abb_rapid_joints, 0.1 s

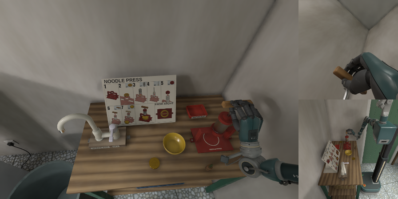R joints 53 84 -113 107 -93 -95 154, 444 -372 1119, 100 2 -1, 1 7 100, 16, tips 16 33 124, 22 64 127, 4 63 127, -13 63 122, -27 54 109. Torso joints 823. Base. Camera 130 -12 1542, 66 -4 -75, -7 -100 0
MoveAbsJ [53.1,83.6,-113.1,107.2,-93.3,-95.5,153.8], vmax, fine, tool0;
g_MoveTo 15.7;
Set_thumb [15.7,32.6,123.8];
Set_index [22.1,63.8,126.8];
Set_middle [4.0,62.9,127.0];
Set_ring [-12.8,62.9,121.5];
Set_little [-27.1,53.9,109.0];
Set_torso [822.9];
Set_base [0.0,0.0,0.0];

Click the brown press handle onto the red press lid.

MoveAbsJ [52.1,81.9,-113.5,105.3,-93.5,-97.1,154.1], vmax, fine, tool0;
g_MoveTo 1.0;
Set_thumb [18.6,64.8,109.3];
Set_index [20.2,41.8,118.3];
Set_middle [4.4,51.0,121.6];
Set_ring [-12.7,61.5,121.2];
Set_base [-0.1,0.0,0.0];
